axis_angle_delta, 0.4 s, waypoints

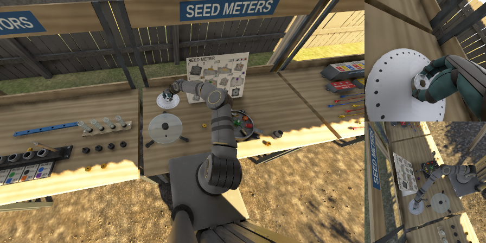R 645 143 15, 2 1 -100, 76 65 2, 30, tips 13 19 104, 20 62 105, 5 62 105. Base. Head -10 58. Camera 8 147 701, 52 -9 -85, -17 -98 0

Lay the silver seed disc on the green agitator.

position: -6.4 -2.1 5.0; rotation: 0.09 -0.18 -0.98 2.3; gripper: 1.5; thumb: 0.2 2.5 -0.8; index: -0.1 -1.2 -0.3; middle: -0.1 -1.4 -0.4
base: 0.0 0.0 0.0
